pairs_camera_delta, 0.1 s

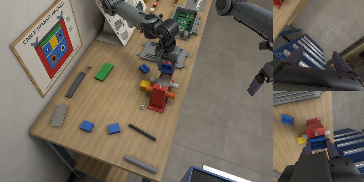R 137 -103 970, 10 60 80, 94 22 -28, 50. L 458 -11 766, 0 58 81, 96 -22 15, 94. Base. Camera 894, 0 -58 -81

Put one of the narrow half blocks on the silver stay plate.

R: position x=-2 y=+0 z=+2 grip=-10 | L: position x=+0 y=+0 z=+0 | base forward=+0 left=+0 turn_left=+0.0
